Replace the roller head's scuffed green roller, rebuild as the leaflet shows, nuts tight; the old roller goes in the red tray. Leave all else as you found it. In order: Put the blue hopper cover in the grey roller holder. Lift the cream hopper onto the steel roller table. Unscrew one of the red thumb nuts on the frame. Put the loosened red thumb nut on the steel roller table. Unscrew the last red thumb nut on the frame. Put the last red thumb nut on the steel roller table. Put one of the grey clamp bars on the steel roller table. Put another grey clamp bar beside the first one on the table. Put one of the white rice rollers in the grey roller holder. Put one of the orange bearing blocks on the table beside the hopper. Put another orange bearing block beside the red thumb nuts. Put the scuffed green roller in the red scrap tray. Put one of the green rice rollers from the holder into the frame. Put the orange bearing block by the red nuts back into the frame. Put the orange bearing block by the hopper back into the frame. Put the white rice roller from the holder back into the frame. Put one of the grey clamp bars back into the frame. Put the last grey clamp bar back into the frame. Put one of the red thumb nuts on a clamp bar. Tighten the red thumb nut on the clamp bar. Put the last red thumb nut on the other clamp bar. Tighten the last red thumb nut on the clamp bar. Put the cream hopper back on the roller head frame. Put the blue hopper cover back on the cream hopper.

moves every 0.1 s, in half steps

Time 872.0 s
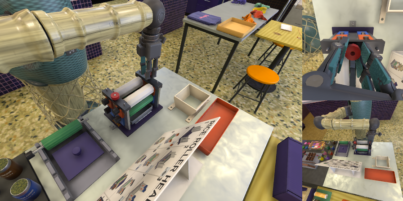C547 R506597384499600500551500414027e419535301

R499474501
R500474500500508500500e499492501
R500484500500544500500e497488503
R500496500500582500500e494474508
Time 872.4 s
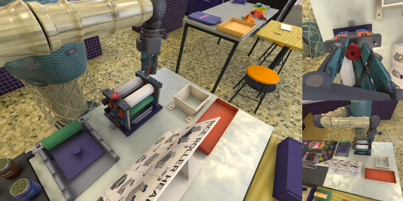C547 R506593384499600500530500405027e419533301

R500498503499602501500e494468511
R500498503500604500500
R500500500499604499500e493464513
R500498500499606499500
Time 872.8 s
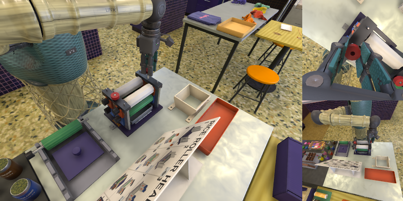C547 R506593384499600500455499411027e417525304

R500498500500606500500e493462515
R500498503500606500500
R500500500500606500500e493462518
R500498500499608501500e493462518
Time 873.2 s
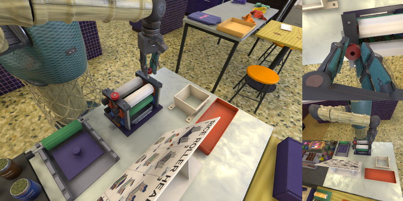C547 R506593384499600500405499470027e415516307

R500498500500610500500
R499498501499610499500e491454525
R499498501497612500500
R501500501500610500500e492454532
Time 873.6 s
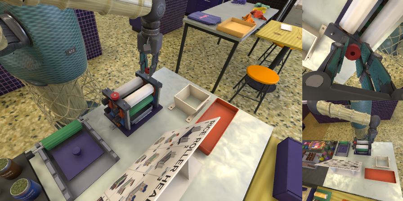C547 R506593384499600499413500550027e413506313

R501498501500612500500e491454534
R500498500500612500500
R514496503499590499500e501460538
R537494509500558497500e518482533
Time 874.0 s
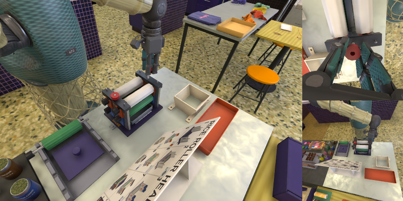C547 R508593385500600499467500595027e412497321

R556498512500540497500e535492536
R566502514501536499500
R563516517501538499500
R556532515499538499500
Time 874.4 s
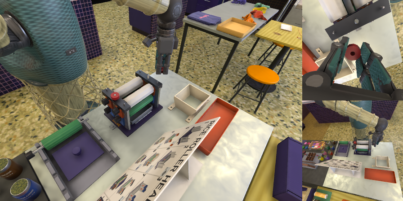C547 R520594388500600500492500600027e421496329

R545550509499538499500e546514536
R532562508500538500500e542520526
R524568505500538500500e536518523
R521570505500538497500e535516525
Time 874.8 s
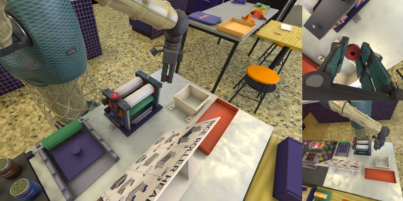C547 R528609390500600500524500597027e431500336

R520570506500538497500e535518525
R515570505500538500500e535520525
R511570503500538500500e533518526
R507570502500538500500e531518523
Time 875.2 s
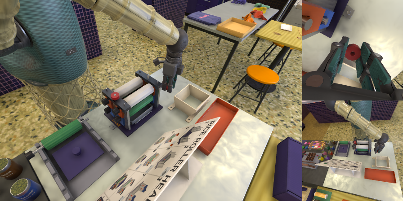C547 R531622390500600500548500588027e438504342

R504568501500536500500e528518523
R501564501500532500500e525518520
R501544501500522500500
R500518500
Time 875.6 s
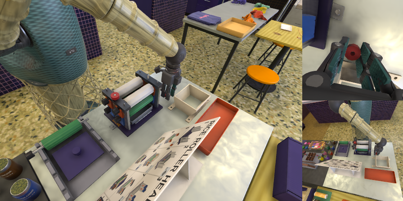C547 R532636391500600500567501574027e444508346

hold
hold
R500500500500502500500
R500500500
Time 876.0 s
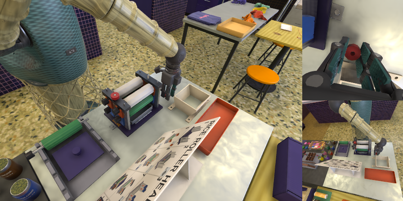C547 R532636391500600500568500573027e444508346

R499502501
R497516500
R499528499
R500528500
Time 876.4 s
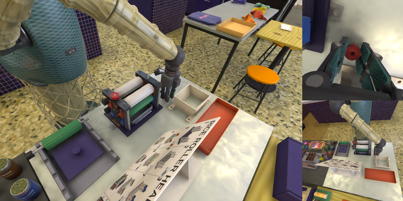C547 R532640391500600500568501573027e445509347

R500516500500500500517
R500506500
hold
hold
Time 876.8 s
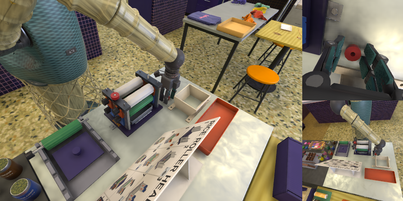C547 R532641390499600500568501573044e446510347

hold
hold
hold
R500496500
R500482500
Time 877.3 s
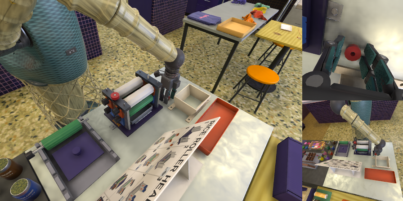C547 R532641390500600500568501573044e446510347

R500462500500504500494e483482494
R499432501500516500500e473464498
R497410500500528500500e466448508
R496398499500534500500e460440513
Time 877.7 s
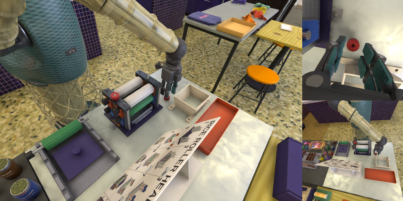C547 R531628390500600500576500565038e441503347

R493396498500534500500e456440515
R489398494500534500500e454440513
R485400490500536500500e450442512
R474406481500536500500e443442507
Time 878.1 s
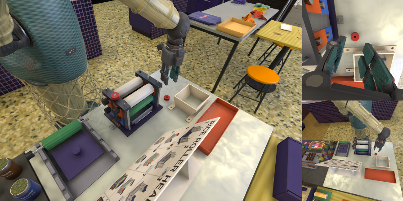C547 R529606389500600500590500543038e431490350

R457418472501536501500e436444500
R439442459501536501500e429448490
R425468448501536501500e425454483
R416484442499534501500e424458481
